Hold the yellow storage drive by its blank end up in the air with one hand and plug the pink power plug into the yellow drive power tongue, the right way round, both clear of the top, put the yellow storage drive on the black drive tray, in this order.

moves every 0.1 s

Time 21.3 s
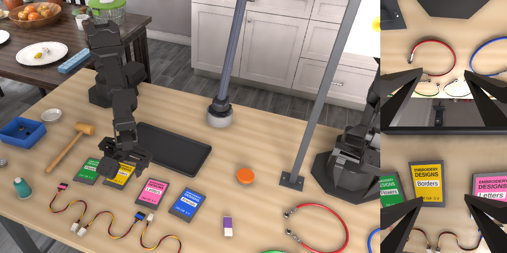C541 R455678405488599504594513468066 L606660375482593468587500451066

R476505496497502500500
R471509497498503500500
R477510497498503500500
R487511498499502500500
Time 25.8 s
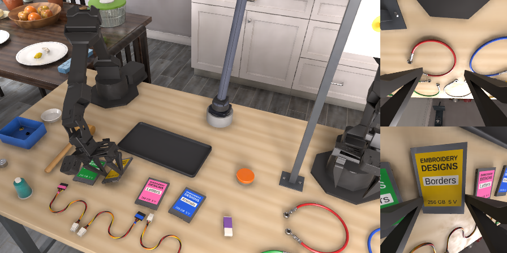C541 R445683407543589484585454474064 L606660375482593468587500451066

hold
hold
hold
hold
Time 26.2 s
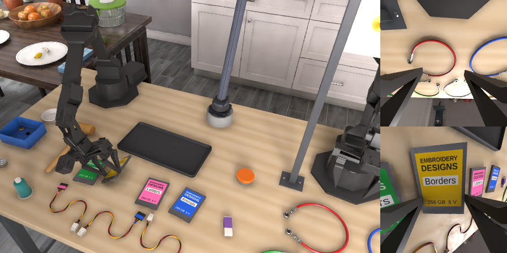C541 R444682407551584481580446474064 L606660375482593468587500451066

hold
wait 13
R495503504500499498500
R496507506501497494488
R495506508499496490500
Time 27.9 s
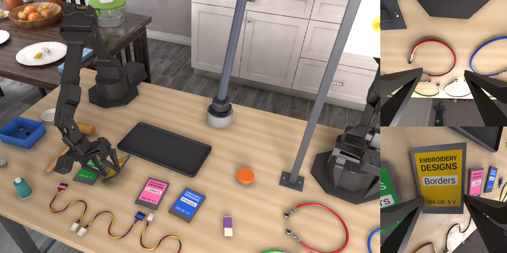C541 R444682407554582481578442476059 L606660375482593468587500451066

R494504508498497486484
R493504508497499483500
R492505509498500482487
R492503508498500483500
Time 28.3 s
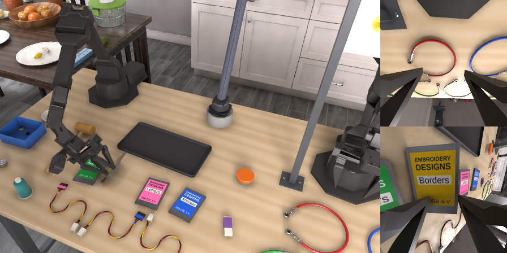C541 R443679408569569477566427482044 L606660375482593468587500451066

R490505509498501485490
R490504509499501486500
R491505509499501488489
R491504508500500489500
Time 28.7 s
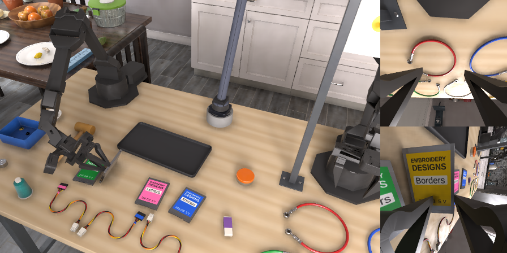C541 R441677409579555474553417486033 L606660375482593468587500451066

R491505507500500491491
R491504507499500491500
R491505507499500493496
R490504507500500494500
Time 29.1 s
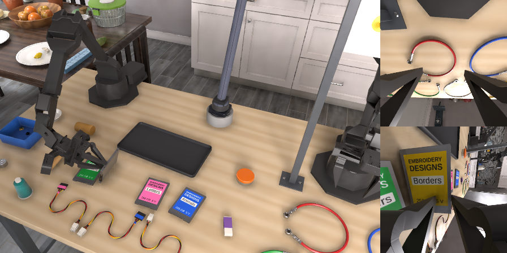C541 R439675409585545472544411488023 L606660375482593468587500451066

R490505507500500495500
R489505507500500494500
R487505507499500494500
R486506508
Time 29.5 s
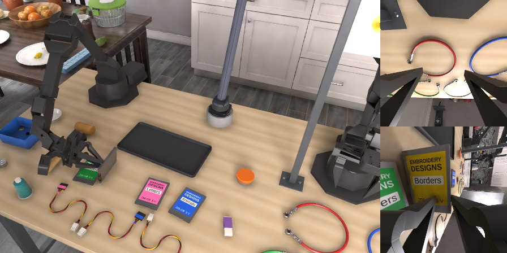C541 R437675410588538472537408489023 L606660375482593468587500451066

R486507509
hold
R494507506501499501500
R497507505
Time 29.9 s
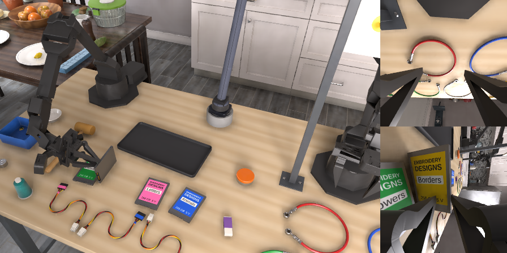C541 R434675411588537471535407490023 L606660375482593468587500451066

hold
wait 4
R499496501499500500500
R500486498498500500500
R499481497497501500500
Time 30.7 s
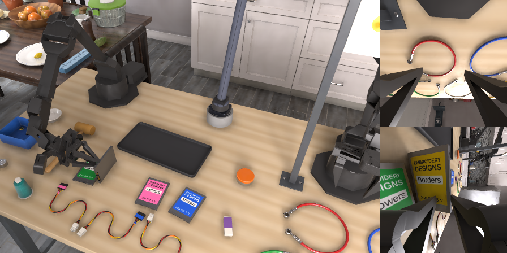C541 R434675411589536471535407489022 L606660375482593468587500451066

R499478496
R499474495496500504500
R500473494498500508520
R501473494500500517500
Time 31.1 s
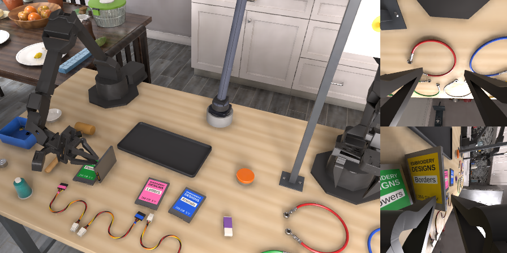C541 R434672411587540471538408487028 L606660375482593468587500451066

R504472493502500525500
R506473494505499534500
R507474494507499541500
R507476495508499545500
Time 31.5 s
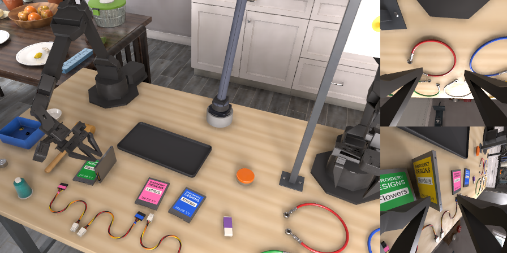C541 R435669411567571479567430475042 L606660375482593468587500451066

R506478495508498547500
R505484495509497546500
R503490494509497544500
R502491494508498540500
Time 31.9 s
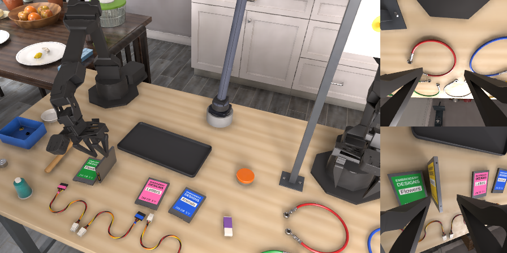C541 R437668412525596492591474469042 L606660375482593468587500451066

R501496495508499535500
R500501497505499524500
R499507498
R498513498500499505500
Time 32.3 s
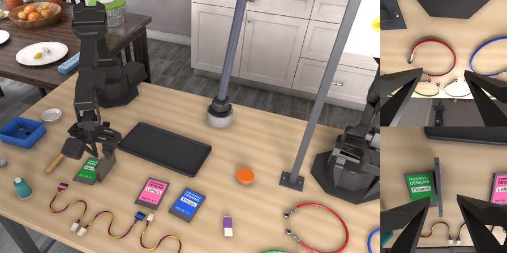C541 R437670412500600500595500469042 L606660375482593468587500451066

R499516497
R500520499499500501500
R500520499
R501518499
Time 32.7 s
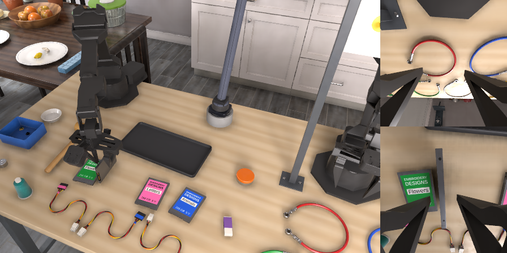C541 R436678412499600500595501470042 L606660375482593468587500451066

R501515499499500500460
R502509499499500500460
R502504499499500500460
hold
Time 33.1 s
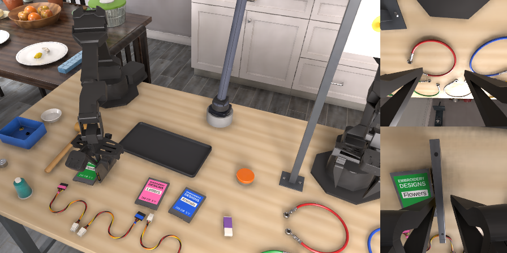C541 R436682412499600500595501470018 L606660375482593468587500451066

hold
hold
hold
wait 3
R503481495497501499500 L491494498501502502487
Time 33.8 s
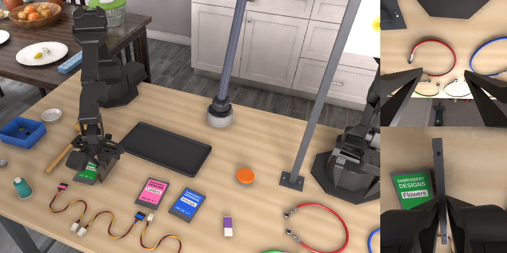C541 R436682412499600500595501470006 L606660375482593468587500451066

R506464492495502498500 L482491498503505504500
R508446490494504498500 L468486498507509507500
R513430488493507496500 L456481499509513510500
R527423487492517492500 L443477501512517513500
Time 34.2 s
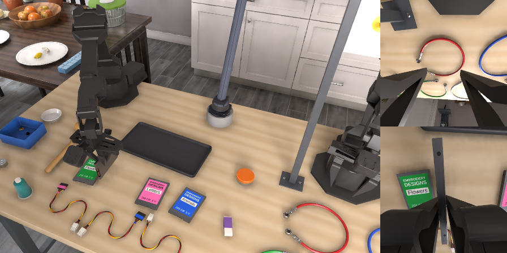C541 R437674411500600500594500466006 L599659375476594476584508446053

R543425488493527488500 L433474504514521515500
R559437487495537484500 L428471510514526516500
R570450488498542481500 L426470515513531517500
R576456489501545478500 L428470521510536518500
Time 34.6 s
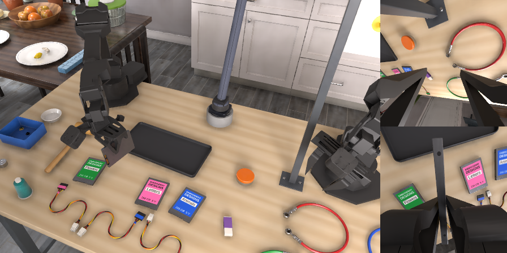C541 R451658408513599496573488433006 L579652378459591500564529429053

R577460492504545477500 L430469526507538519500
R577463494508545476500 L433469531504540520500
R577466497510544475500 L436469535501540521500
R576477501514543476500 L439470537499540523500
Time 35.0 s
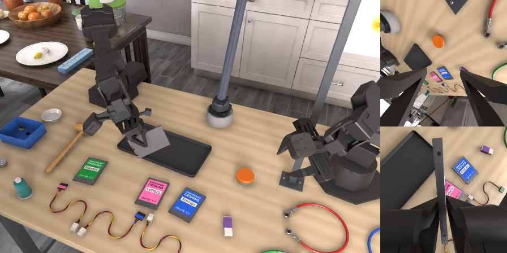C541 R474650407533594493524485404006 L559645387449581527521542412053

R575489504518542476500 L442470538498539524500
R573498506521541477500 L447471537498535523500
R571501506523540477500 L454473534498530522500
R568501508525540477500 L463476528498523519500
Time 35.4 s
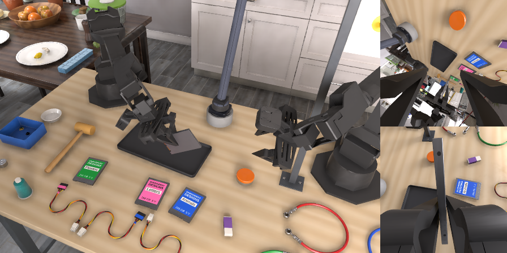C541 R496650408552585493474508404006 L542639399446570547475540412053

R564503510527538478500 L472480520499516515500
R556502510526534481500 L482484512499509510500
R548502509524529484500
R537499507519523487500 L493490503
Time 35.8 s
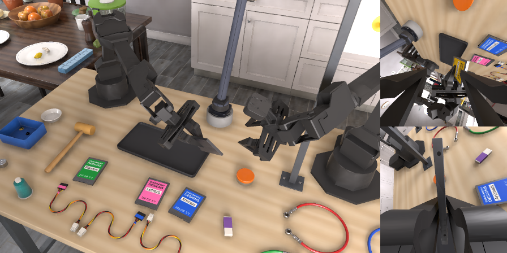C541 R514653411566575494444543429006 L537636404446564554459536416053

R527498505514517490500
R517496503508510493500
R509494502504505496500
hold
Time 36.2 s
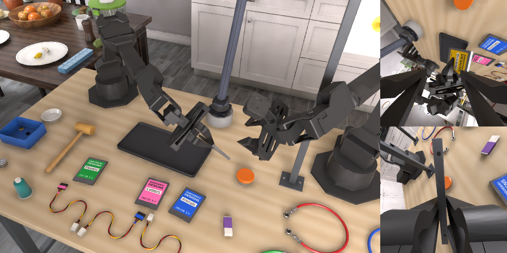C541 R520655412570571493438556444006 L536636404446564554459536416053

hold
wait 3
R506476502493495498500
R509461503486490497500
R512453505480485497500
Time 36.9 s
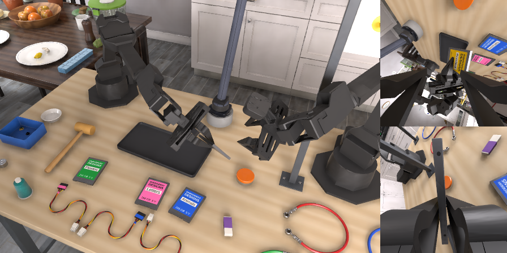C541 R520654412570571494440554441006 L536636404446564554459536416053

R515449506478482497500
R517454506479482498500
R518461504482483499500
R519464501486487499500
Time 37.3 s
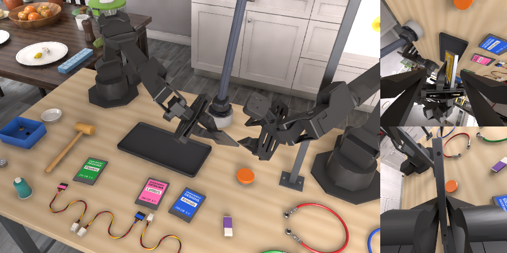C541 R524647413571570494453541422006 L536636404446564554459536416053

R519467497490491498500 L496492501499501503487
R518471494
R517470491495497498500 L496492501499501503480
R516471491
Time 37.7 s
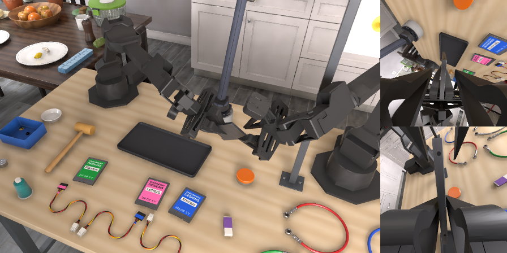C541 R528642412571570495458536417006 L536636404446564554458536416031

R515473493 L496492501499501503469
hold
R508481499
hold
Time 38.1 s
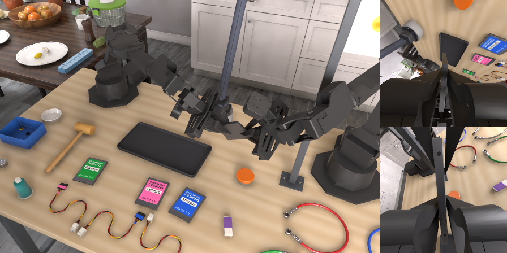C541 R531639409570571495458535416006 L536636404446564554458536416006

hold
hold
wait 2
R505483502498500497527
R504484502
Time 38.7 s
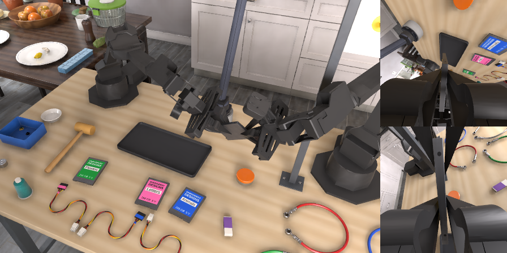C541 R531639409570571495458535416007 L536636404446564554458536416006

hold
R502483502
R494475501497499498500
R483466500496499498500
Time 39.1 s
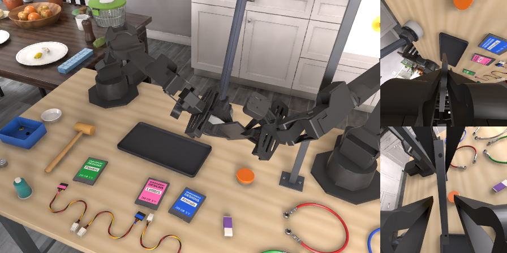C541 R531639409570571496459536416033 L536636404446564554458536416006

R466457497492497500500
R448449491487495501505
R431455482480489506500
R421469474474482511500 L496491501500500502500
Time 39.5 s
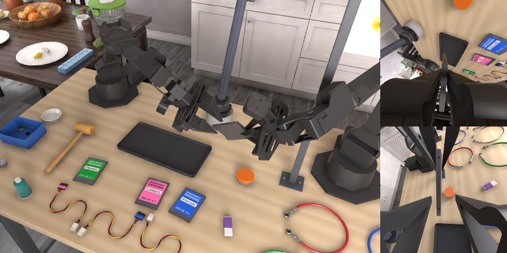C541 R519633408568573495464527411038 L536636404446564554458536416006

R416493468472475516500 L496491501502497500500
R414509466473471519500 L496490501506493497500
R413516469475468520500 L496488501511486492500
R413523472479467521500 L496486501516480488500
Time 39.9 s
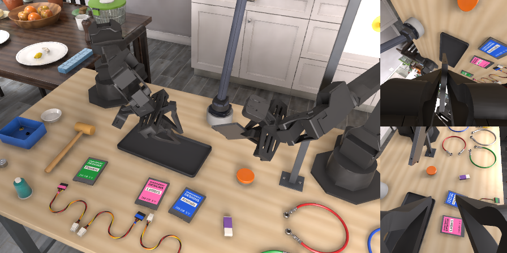C541 R493637398554584492493495400038 L536635404446564554467543416006

R412520478482466520500 L496485502521474483500
R411516482484466519500 L496483502525470480500
R410518488488465518500 L496483503527468478500
R409522493491464517500 L496484503528467477500
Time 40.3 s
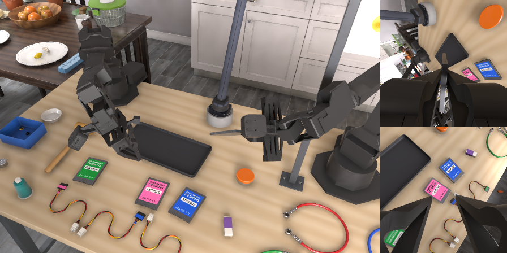C541 R465647392536593496536482409038 L536635404445564554509569428006

R409524499495463516500 L496484503529467476500
R409523503498463515500 L497485502529468476500
R409521509501462513500 L497485502526470479500
R409520513503462511500 L497485502523474482500
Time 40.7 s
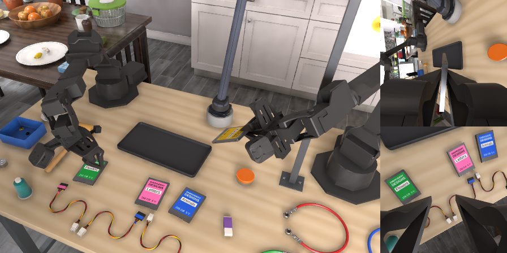C541 R437656392520598505575488435038 L536634404445563554554577465006

R413524516504463509500 L497485502517480487500
R420532517505468507500 L497486502512485491500
R440543515504477504500 L497486501507491497500
R461549512502487502500
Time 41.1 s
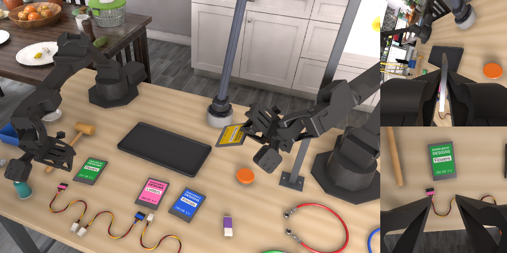C541 R412667397508598516595497468038 L536634404444563554571570491006

R481544508500494501500 L497486501500499503500
R492534505 L498487501
R497519503
R497507501499499500500
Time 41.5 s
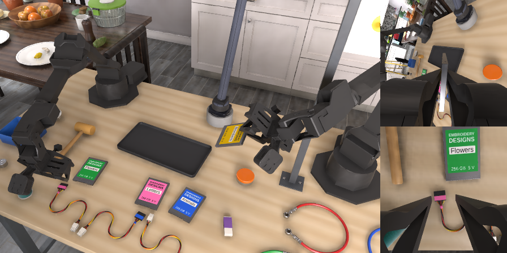C541 R407680400507598517596498472038 L536634404444563554571570493006

hold
L498487501
hold
hold
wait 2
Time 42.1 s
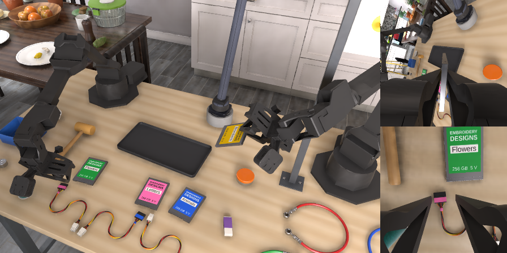C541 R407682400507598517596498473038 L536634404444563554571570493006

R496497494498499501500
R494500490497497502500
R492503488496496502500
R492503487496496502500
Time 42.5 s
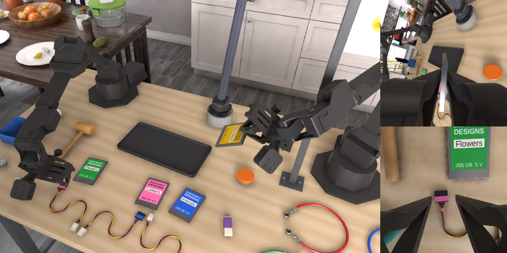C541 R406684399505598518597499476038 L536634404444563554571570493006

R492503489496497502500
R493503491
R495503494497499501500
R496503498499500501462
